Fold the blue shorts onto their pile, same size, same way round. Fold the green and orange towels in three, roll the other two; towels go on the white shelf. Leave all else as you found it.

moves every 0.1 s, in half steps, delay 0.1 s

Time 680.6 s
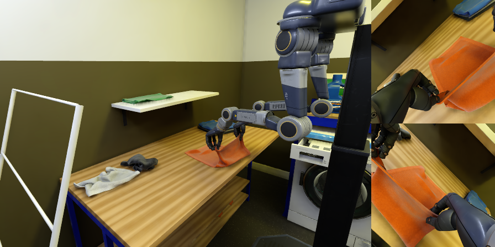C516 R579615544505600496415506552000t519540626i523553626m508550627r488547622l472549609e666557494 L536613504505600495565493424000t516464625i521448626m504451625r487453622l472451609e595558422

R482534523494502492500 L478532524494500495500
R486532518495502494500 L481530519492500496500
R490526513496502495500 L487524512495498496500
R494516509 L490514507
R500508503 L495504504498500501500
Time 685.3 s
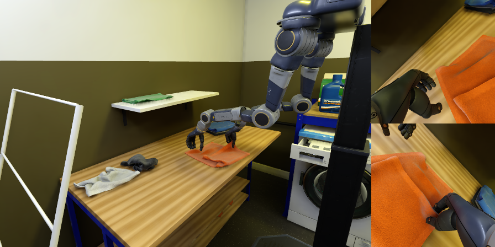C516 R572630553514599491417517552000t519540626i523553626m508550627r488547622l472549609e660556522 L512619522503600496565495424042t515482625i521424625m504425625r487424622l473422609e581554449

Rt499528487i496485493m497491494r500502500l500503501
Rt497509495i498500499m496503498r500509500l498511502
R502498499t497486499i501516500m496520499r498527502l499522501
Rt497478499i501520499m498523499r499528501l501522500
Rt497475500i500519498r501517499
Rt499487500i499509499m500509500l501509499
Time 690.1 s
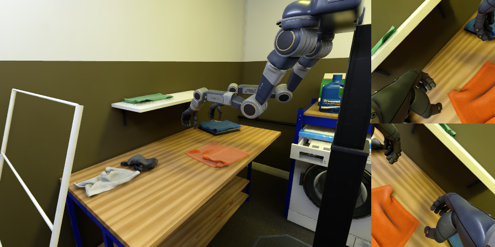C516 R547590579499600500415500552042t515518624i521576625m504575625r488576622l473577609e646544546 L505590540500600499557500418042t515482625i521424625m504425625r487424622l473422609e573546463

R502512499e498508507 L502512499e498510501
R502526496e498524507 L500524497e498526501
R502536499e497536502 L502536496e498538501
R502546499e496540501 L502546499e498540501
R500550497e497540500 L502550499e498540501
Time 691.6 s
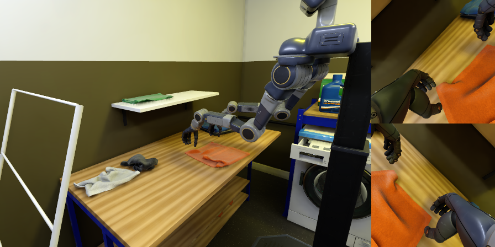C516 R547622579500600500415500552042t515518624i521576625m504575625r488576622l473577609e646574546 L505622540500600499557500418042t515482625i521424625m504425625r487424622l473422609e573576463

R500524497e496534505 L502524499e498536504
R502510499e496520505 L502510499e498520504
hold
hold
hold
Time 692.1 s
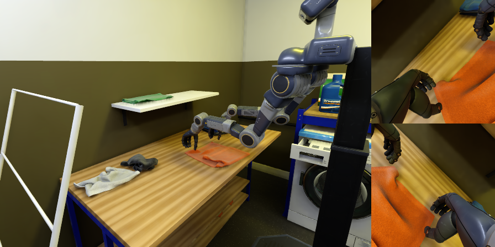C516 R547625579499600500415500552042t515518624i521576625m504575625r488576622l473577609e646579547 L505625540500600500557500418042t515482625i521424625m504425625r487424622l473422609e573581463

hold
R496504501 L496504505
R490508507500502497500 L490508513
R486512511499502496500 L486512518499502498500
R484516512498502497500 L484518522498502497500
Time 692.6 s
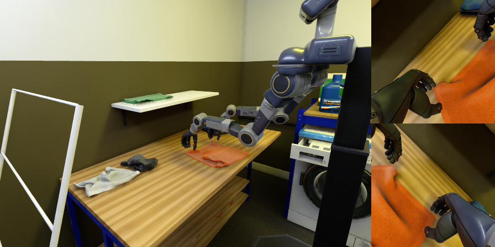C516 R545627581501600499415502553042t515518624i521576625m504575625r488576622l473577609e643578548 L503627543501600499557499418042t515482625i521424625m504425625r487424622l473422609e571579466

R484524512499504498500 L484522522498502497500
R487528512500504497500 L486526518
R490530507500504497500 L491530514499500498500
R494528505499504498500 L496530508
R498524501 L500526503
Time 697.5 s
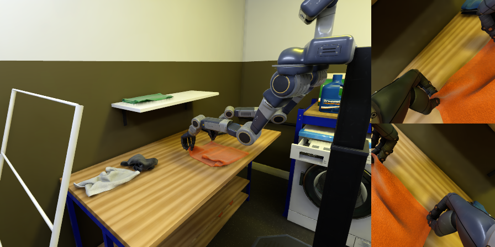C516 R544625582497600502415497553000t515539622i522545624m506544624r488547622l472549609e644578548 L502625543498600504557504418002t515469624i520453625m505453626r487453621l472451609e573581463

R513440490506498511500i497490495m499499498r500504500l500502500 L515438479509500506500
R514438489506498511500l500504500 L515438479509500506500
R516438488506496511500t503521491i496491495m499498497 L516440478510500507500
R514436489507496510500t502512495i495495497m499498498 L516438478510500507500
R513438488507498510500t501502499i498498499m499500500 L516438481509500506500
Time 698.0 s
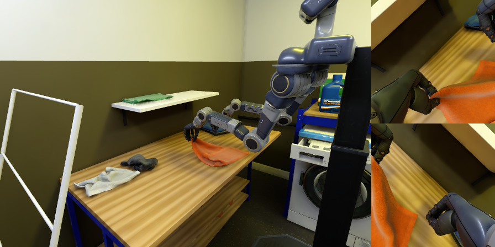C516 R547608580487599508415484550000t514543621i520549625m505548624r488551622l472553609e651581545 L506608538491599513556516419002t515469624i520453625m505452626r487453621l472451609e578586457

R512438489506498511500t501493502i502500500m499502501 L513436483509500506500
R513438490506498511500i501500500e512498506 L513438483510500507500
R510436490506496511500 L511438484510500507500
R510436490506496511500t501502499i500497499m500499500 L512436486510500507500
R511436492507498512500t502514494i499492496m501496498 L510436487510502507500
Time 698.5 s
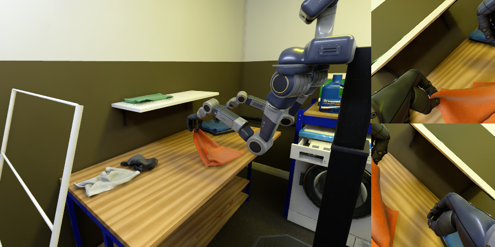C516 R549590578476596513416473546000t514537623i521549625m504549625r488551622l472553609e654581546 L509590534484596523555528421002t515469624i520452625m505452626r487453621l472451609e580587454

R510436493507498512500t503523490i498487494m501494497 L510436487510502507500
R508436491506498511500t503517493i499490496m501496498 L509436488512500509500
R508436491507498512500t502507498i499495498m500499499 L509436488512500509500e503496510
R508436491507496512500t500495503i499504501m499503501 L510436490510502507500
R508436494507496512500 L510434490512502506500
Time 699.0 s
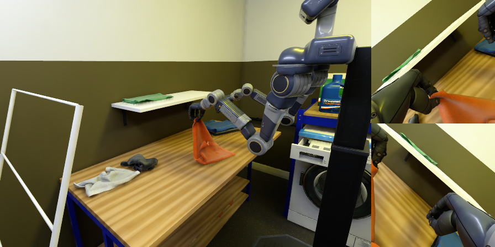C516 R551573576465592519419460543000t514542621i522548625m504548624r488551622l472553609e655581547 L512573531477592533552540424002t515469624i520452625m505452626r487453621l472451609e580586456

R508436494507498512500t500498502m500502501 L507434490513500508500
R505434494507498512500t500501501e497484522 L506434491512500509500
R504434492507498512500t500503500 L504436492510500507500
R504436495507498512500t501503500i500499500 L504436495510502507500
R502436496506498511500t501504498i500497499m500498499 L502434496513502508500
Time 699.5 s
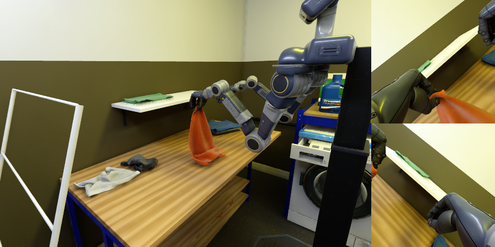C516 R552554575454585523423448538000t514540624i521552626m504551625r488551622l472553609e653577552 L513555530471586543548552429002t515469624i520452625m505452626r487453621l472451609e577584460

R503434498506498511500t502514494i499491496m500495498 L502434496513500508500
R503436498505500514500t504524489i498485493m501493496 L502434496510500507500
R503434498505500514500t503516494i498490496m501496498 L502436496510500507500
R502434496507500512500t501505498i499496498m500499499e489474526 L502436496510500507500
R502436496506500511500t501498500i500498499m499500500 L502436496510500507500
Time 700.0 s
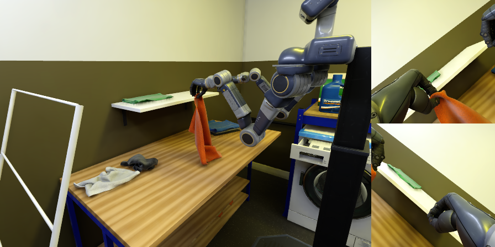C516 R552536575444578527430438534000t514544622i521551625m504549625r488551622l472553609e650571558 L513536530466578552543562435002t515468624i520452625m505452626r487453621l472451609e573579467

R502440496506500511500t501498500i501498500 L502438496512500506500
R502444496506500511500 L502444496512500506500
R502456496504500509500 L502456496509500506500
R502468496502500506500i499498499m501499500 L502468496505500504500e497486517
R500482497502500503500 L502482499
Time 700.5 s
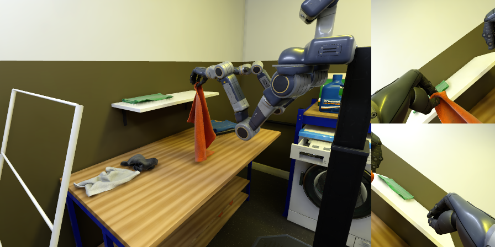C516 R552522575437572531436430531000t514541623i522550626m503549625r488551622l472553609e647566562 L513522529461571559540570441002t515468624i520452625m505452626r487453621l472451609e570574472

R502494499 L502494499501500502500
Rt501502500
hold
hold
hold
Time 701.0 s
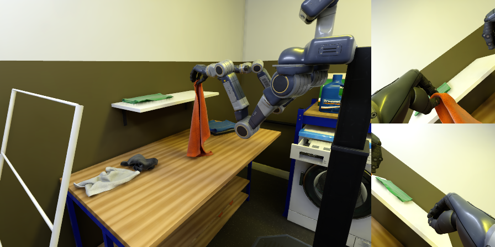C516 R552520575437571531436429531000t514541623i521551626m504549625r488551622l472553609e647565563 L513520530461571559539571441002t515468624i520452625m505452626r487453621l472451609e570574473

hold
L499498496
hold
hold
hold
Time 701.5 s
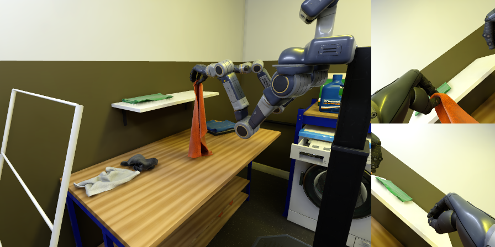C516 R552520575437571531436429531000t514541623i521551626m504549625r488551622l472553609e647565562 L513520529461571559539571441002t515468624i520452625m505452626r487453621l472451609e570573473

hold
Rt501502500i499497499
hold
hold
Rt501503499
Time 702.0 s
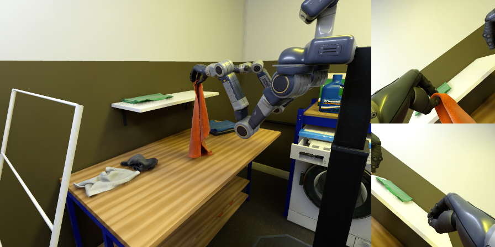C516 R552520575437571531436429531000t514541624i521551626m504549625r488551622l472553609e647565562 L513520529461571559539571441002t515468624i520452625m505452626r487453621l472451609e570573473

Ri500497499
hold
Rt501502499
Ri500498499
hold
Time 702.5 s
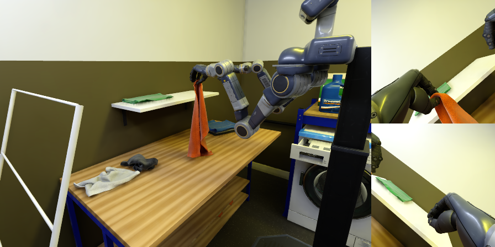C516 R552520575437571531436429531000t514541623i521551626m504549625r488551622l472553609e647565562 L513520529461571559539571441002t515468624i520452625m505452626r487453621l472451609e570573473

hold
hold
hold
hold
Ri499497499
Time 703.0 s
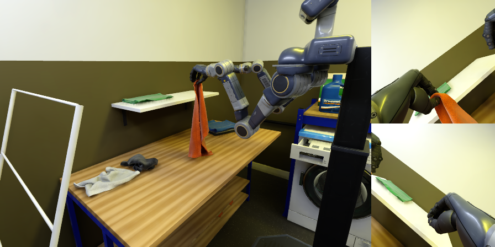C516 R552520575437571531436429531000t514541623i521551625m504549625r488551622l472553609e647565562 L513520529461571559539571441002t515468624i520452625m505452626r487453621l472451609e570573473

hold
hold
Ri500497499
hold
hold
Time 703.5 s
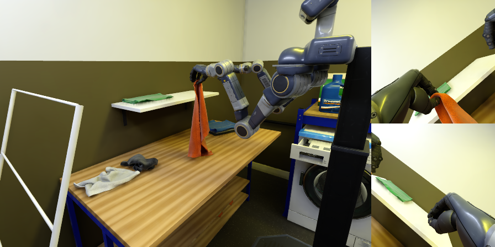C516 R552520575437571531436429531000t514541623i521551625m504549625r488551622l472553609e647565562 L513520529461571559539571441002t515468624i520452625m505452626r487453621l472451609e570573473

hold
hold
hold
hold
R500492497e500492503 L502492496e500492500
R500480497e500480503 L502480496e500480500
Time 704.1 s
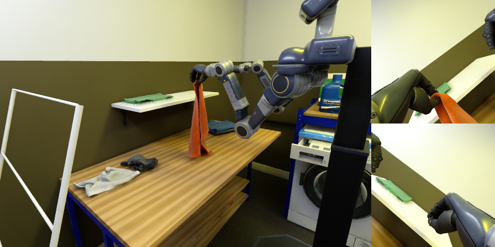C516 R552520575437571531436429531000t514541623i521551625m504549625r488551622l472553609e647565563 L513520529461571559539571441002t515468624i520452625m505452626r487453621l472451609e570573473

R502466496e500466500 L502466496e500466500
R502454496e498456501 L503454498e497456502
R502446496e495448506 L503444498e493448508
R500452497e495454504 L500452497e496454505
R500458497i500498499e497460500 L500460497e500460500
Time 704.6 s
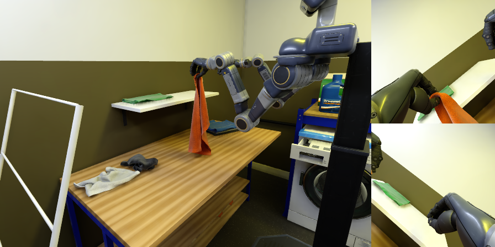C516 R552509575437571531436429531000t514541623i521551625m504549625r488551622l472553609e646553564 L513509529461570559539571441002t515468624i520452625m505452626r487453621l472451609e569561474

R500458497e498460501 L500460497e498460501
R502460499e500462500 L500460497e500462500
R503462498e499462498 L502460496e500462500
R502462496e500464497 L502462496e500462497
R502460496e500460500 L502460496e499460498
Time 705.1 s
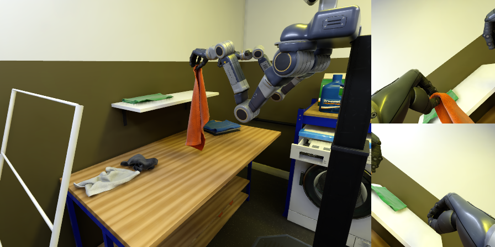C516 R552498575437571531436429531000t514541623i521551625m504549625r488551622l472553609e646542564 L513498529461571559539571441002t515468624i520452625m505452626r487453621l472451609e569551474

R500460497e500460500 L500460497e500460500
R500466497i499497500e502466496 L502466499e502466496
R500480497e504478492 L502480499e506476491
L502492496
hold
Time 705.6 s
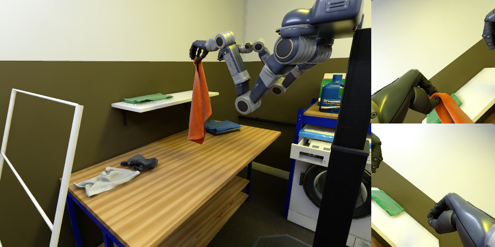C516 R552490575437571531436429531000t514541623i521551626m504549625r488551622l472553609e647535563 L513490530461571559539571441002t515468624i520452625m505452626r487453621l472451609e570543473

hold
hold
hold
hold
hold
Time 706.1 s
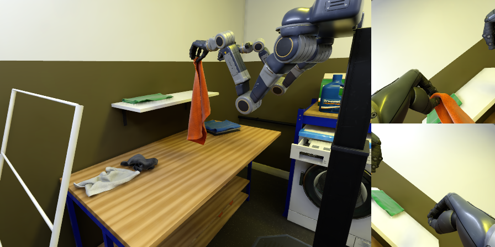C516 R552491575437571531436429531000t514541623i521551626m504549625r488551622l472553609e647535563 L513490530461571559539571441002t515468624i520452625m505452626r487453621l472451609e570543473

hold
hold
R509504498496500501500t501501500i500499499m500502500r499502500l500501500 L503500498500502500500
R514514499490500503500t500491501i501512502m500510501r499510501l499509501 L506500498500506500500
R522522499485500504500t500480501i501519502m500520501r500521501l499519501 L508500497503512500500
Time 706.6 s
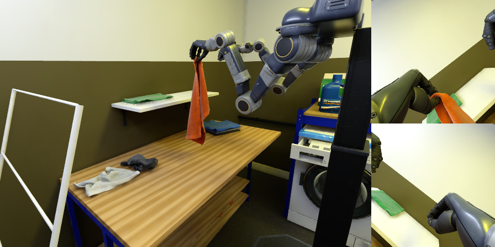C516 R553491575436571529437430532000t514541623i521551626m504551625r487552622l472554609e648537561 L513490530461571559539571441002t515468624i520452625m505452626r487453621l472451609e570543473

R527528500482498506500t501478501i500520500m500522500r500523500l500521500 L510502497503514500500
R527532500480498507500i499516498m500517499r501514499 L513502498503516500500
R529534499478500507500i499509498r500507499l501509499 L513502498503518500500
R528536497476500505500t500497500l501504499 L510504497503518500500
R526536495478498507500i500501500 L512504499504518502500
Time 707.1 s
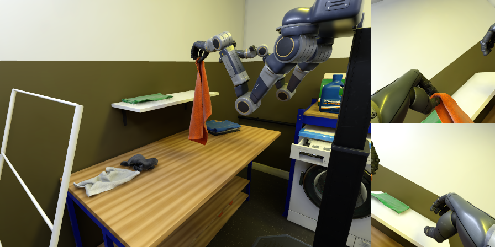C516 R560500575432572515440434545044t515518625i521576625m504576625r487577622l472578610e655547552 L516491530470569566529572437001t515468624i520452625m505452626r487453621l472451609e568544470

R524536495478498507500 L513504498504516502500
R524536495478498507500 L512502496503516500500
R522536493478500507500 L512502499503518500500
R521536492476500505500 L512502499503518500500
R520536490476498505500 L512502496503518500500
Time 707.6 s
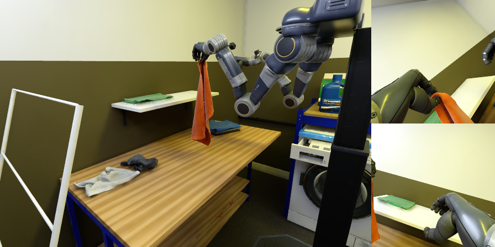C516 R566511573427568499444441558045t515517625i521577625m504577625r487578622l472579609e661556539 L520493531481567572518574436001t515468624i520452625m505452626r487453621l472451609e567545469

R520536490478498507500 L510502497503518500500
R519536489478498507500 L512504499503518500500
R518534487476498505500 L513502498504516502500
R515534486476498505500 L513502498504516502500
R515536486478500507500 L512504499503518500500
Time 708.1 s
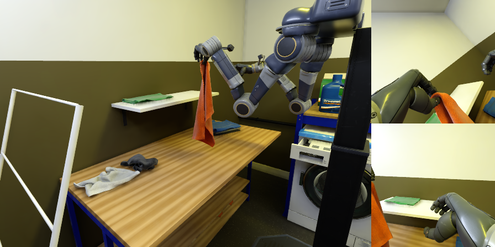C516 R571521570423562483446452569045t515517625i521577625m504577625r487578622l472579609e663561525 L523493531492565576506576436001t515468624i520452625m505452626r487453621l472451609e565545467

R514536485478500507500 L512504499503518498500
R513534483478498507500 L510502497504518499500
R510534483478498507500 L510502497503518500500
R509536481476498505500 L512502499503516500500
R507536480476498505500 L512502499504516499500
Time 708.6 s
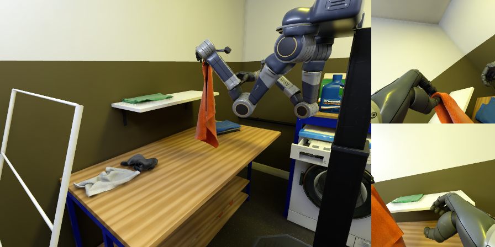C516 R573530566420551470448465578045t515517625i521577625m504577625r487578622l472579609e663563510 L526495531506563578496578438001t515468624i520452625m505452626r487453621l472451609e564545467

R508534477478500507500 L512504499503518498500
R505534476478500507500 L512504499502518499500
R504534475478498507500 L512502499503518500500
R503534473478498507500 L512502499504518499500
R500534473478498507500 L512504499504518499500
